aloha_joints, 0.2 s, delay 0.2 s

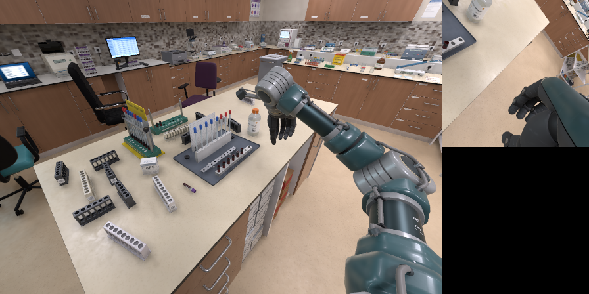R joints 69 70 -46 99 48 -115 66, 497 -466 317, -14 -2 -99, 49 -87 -6, 26, tips 15 27 124, 21 68 125, 4 68 125, -12 68 122, -28 70 109. Torso joints 896. Base. Head -29 35. Camera 130 -49 654, 71 -39 -58, -48 -88 0
[1.212, 1.215, -0.798, 1.721, 0.834, -2.001, 1.160, 0.27, 0.015, 0.027, 0.124, 0.021, 0.068, 0.125, 0.004, 0.068, 0.125, -0.012, 0.068, 0.122, -0.028, 0.070, 0.109, 0.896, 0.000, 0.000, 0.000, -0.499, 0.619]

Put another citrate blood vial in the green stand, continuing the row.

[1.213, 1.214, -0.798, 1.724, 0.834, -2.004, 1.161, 0.28, 0.015, 0.027, 0.124, 0.021, 0.068, 0.125, 0.004, 0.068, 0.125, -0.012, 0.069, 0.122, -0.028, 0.070, 0.109, 0.896, 0.018, -0.070, 0.038, -0.497, 0.617]
